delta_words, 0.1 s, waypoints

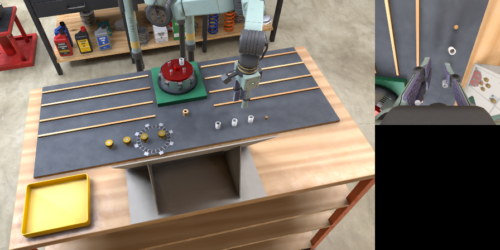R 165 830 748, -1 100 1, 31 1 -95, 27. Base. Camera 926, -2 79 61, 100 3 0

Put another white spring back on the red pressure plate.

R right 26 down 12 near 24 cw 5 B500500500
